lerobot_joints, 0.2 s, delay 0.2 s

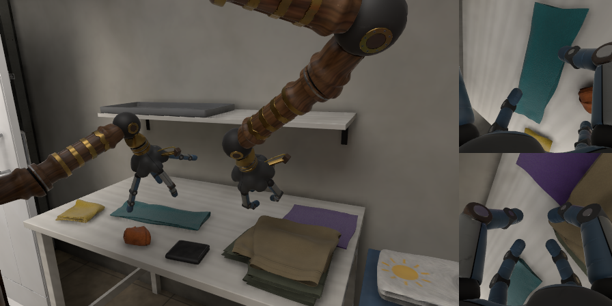R joints 55 80 -135 113 4 -53 -61, 675 -273 158, 67 3 -74, -72 25 -65, 60, tips 0 -40 179, 40 0 179, 0 39 179, -40 0 179. L joints 13 -5 -34 117 -11 -83 83, 603 74 158, 51 -2 -86, -38 -90 -20, 87, tips 0 59 179, 146 0 158, 0 -47 179, -146 0 158. Torso joints 543. Base. Camera -216 -629 545, 85 45 -25, 46 -89 -3
{"right_j1.pos": 55.3, "right_j2.pos": 79.7, "right_j3.pos": -135.1, "right_j4.pos": 113.5, "right_j5.pos": 4.3, "right_j6.pos": -52.8, "right_j7.pos": -60.7, "right_grip.pos": 30, "right_thumb_x.pos": 0.0, "right_thumb_y.pos": -39.6, "right_thumb_z.pos": 179.0, "right_index_x.pos": 39.6, "right_index_y.pos": -0.2, "right_index_z.pos": 178.9, "right_middle_x.pos": 0.0, "right_middle_y.pos": 39.5, "right_middle_z.pos": 178.5, "right_ring_x.pos": -39.8, "right_ring_y.pos": 0.5, "right_ring_z.pos": 178.9, "left_j1.pos": 12.7, "left_j2.pos": -4.7, "left_j3.pos": -33.6, "left_j4.pos": 116.6, "left_j5.pos": -11.5, "left_j6.pos": -83.1, "left_j7.pos": 82.9, "left_grip.pos": 45, "left_thumb_x.pos": 0.0, "left_thumb_y.pos": 59.5, "left_thumb_z.pos": 179.2, "left_index_x.pos": 146.1, "left_index_y.pos": 0.0, "left_index_z.pos": 157.6, "left_middle_x.pos": 0.3, "left_middle_y.pos": -47.4, "left_middle_z.pos": 179.3, "left_ring_x.pos": -145.6, "left_ring_y.pos": 0.1, "left_ring_z.pos": 157.7, "t1.pos": 543.0, "forward.pos": 0.0, "left.pos": 0.0, "turn_left.pos": 0.0}

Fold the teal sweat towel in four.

{"right_j1.pos": 52.1, "right_j2.pos": 81.8, "right_j3.pos": -135.2, "right_j4.pos": 110.6, "right_j5.pos": 7.3, "right_j6.pos": -51.3, "right_j7.pos": -66.3, "right_grip.pos": 31, "right_thumb_x.pos": 0.0, "right_thumb_y.pos": -39.2, "right_thumb_z.pos": 179.0, "right_index_x.pos": 39.7, "right_index_y.pos": -0.2, "right_index_z.pos": 178.8, "right_middle_x.pos": 0.0, "right_middle_y.pos": 38.9, "right_middle_z.pos": 178.5, "right_ring_x.pos": -40.0, "right_ring_y.pos": 0.5, "right_ring_z.pos": 178.9, "left_j1.pos": 11.4, "left_j2.pos": 1.1, "left_j3.pos": -35.5, "left_j4.pos": 113.0, "left_j5.pos": -9.1, "left_j6.pos": -89.5, "left_j7.pos": 90.7, "left_grip.pos": 28, "left_thumb_x.pos": 0.0, "left_thumb_y.pos": 38.3, "left_thumb_z.pos": 178.7, "left_index_x.pos": 145.5, "left_index_y.pos": 0.0, "left_index_z.pos": 157.5, "left_middle_x.pos": 0.3, "left_middle_y.pos": -34.4, "left_middle_z.pos": 179.3, "left_ring_x.pos": -145.9, "left_ring_y.pos": 0.1, "left_ring_z.pos": 157.2, "t1.pos": 543.5, "forward.pos": 0.0, "left.pos": -0.1, "turn_left.pos": 0.0}
